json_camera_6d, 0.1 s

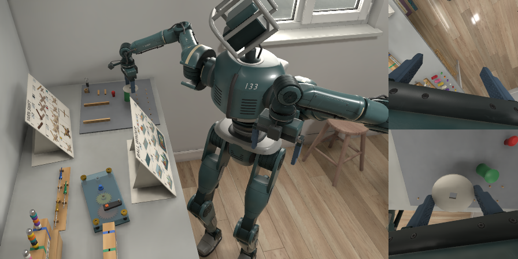R -336 -225 1868, -2 78 63, -46 -56 68, 76. L 228 64 1015, -2 78 63, 84 35 -41, 110. Base. Camera 1932, 2 -78 -63
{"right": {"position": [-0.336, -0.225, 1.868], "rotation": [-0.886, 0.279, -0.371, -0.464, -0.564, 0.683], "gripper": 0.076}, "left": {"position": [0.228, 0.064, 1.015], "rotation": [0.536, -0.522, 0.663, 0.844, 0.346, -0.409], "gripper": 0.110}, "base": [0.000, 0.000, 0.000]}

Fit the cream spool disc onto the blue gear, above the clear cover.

{"right": {"position": [-0.354, -0.188, 1.827], "rotation": [-0.873, 0.294, -0.389, -0.487, -0.556, 0.673], "gripper": 0.066}, "left": {"position": [0.228, 0.064, 1.015], "rotation": [0.535, -0.523, 0.663, 0.845, 0.345, -0.409], "gripper": 0.110}, "base": [0.000, 0.000, 0.000]}
